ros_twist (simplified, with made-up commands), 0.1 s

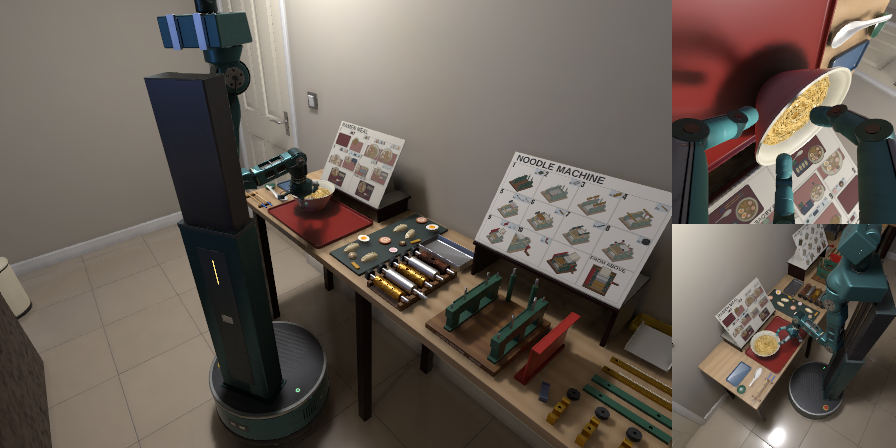R 342 -80 124, 68 24 -69, 64 24 73, 59, tips 0 -38 153, 33 19 153, -33 19 152. Base. Camera -960 -816 836, 79 36 -50, 39 -92 -5

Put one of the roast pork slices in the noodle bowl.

twist: {linear: {x: 0.000, y: 0.000, z: 0.000}, angular: {x: 0.00, y: 0.00, z: 0.00}}
gripper: {position: 0.059}
thumb: {thumb_x: 0.000, thumb_y: 0.000, thumb_z: 0.000}
index: {index_x: 0.000, index_y: 0.000, index_z: 0.000}
middle: {middle_x: 0.000, middle_y: 0.000, middle_z: 0.000}
cmd_vel: {linear: {x: 0.005, y: 0.000}, angular: {z: -0.02}}
